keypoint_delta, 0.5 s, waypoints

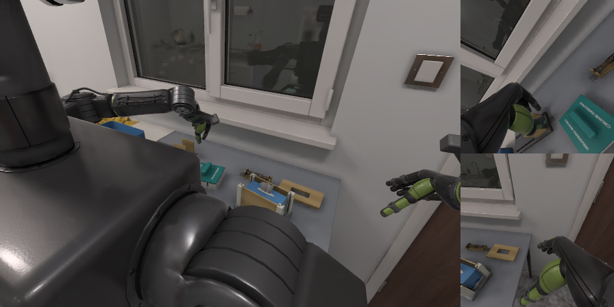R 378 337 378, -45 82 36, 62 -1 79, 96, tips 15 -12 123, 21 106 124, 4 106 125, -13 107 122, -28 104 102. L -96 384 733, -15 97 18, -49 8 -87, 5, tips 15 -32 124, 15 -61 125, 6 -44 74, -10 -41 66, -21 -39 59. Base. Camera 541, 2 52 85, 100 -3 0

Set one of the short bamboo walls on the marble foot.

R500500500t500500500i500500500r500500500 L441543550442472539437471531t500500500i500500500m500500499r500500499l500500500
